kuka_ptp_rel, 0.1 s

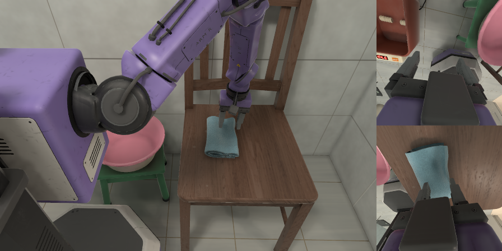R joints 150 39 -29 111 -16 -32 -13, 362 -487 537, 0 6 -100, -4 -100 -6, 50. L joints 112 48 35 123 65 59 -125, 381 222 487, 0 0 -100, 0 -100 0, 94. Torso joints 444. Camera -296 -363 1154, 72 2 -69, 2 -100 -1

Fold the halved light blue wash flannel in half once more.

R: PTP_REL {A1 -0.01, A2 -0.01, A3 0.03, A4 0.07, A5 -0.10, A6 0.08, A7 0.09}
L: PTP_REL {A1 0.03, A2 -0.01, A3 0.00, A4 0.04, A5 -0.03, A6 0.03, A7 0.05}
